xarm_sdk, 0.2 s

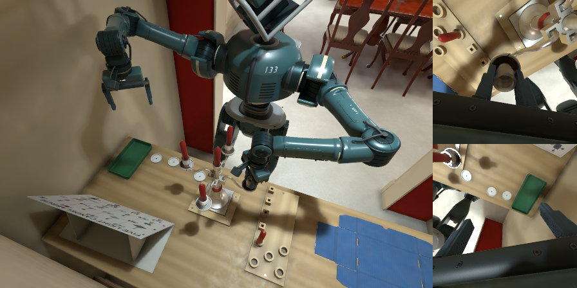R 401 -329 447, 0 0 -100, 63 -77 0, 110. L 393 117 240, 1 -4 -100, -70 -71 2, 30. Base. Camera 840 176 961, -59 -26 -77, -41 91 1
right.set_servo_cartesian([401.1, -328.8, 447.0, 180.0, 0.2, 39.3])
right.set_gripper_position(850)
left.set_servo_cartesian([392.7, 116.9, 239.5, 178.7, -2.0, -44.5])
left.set_gripper_position(234)
base.move(0.0, 0.0, 0.0)

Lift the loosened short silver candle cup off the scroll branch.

right.set_servo_cartesian([401.2, -328.9, 447.0, 180.0, 0.2, 39.3])
left.set_servo_cartesian([392.8, 116.9, 239.5, 178.1, -0.9, -17.0])
left.set_gripper_position(165)
base.move(-0.2, 0.1, 0.0)
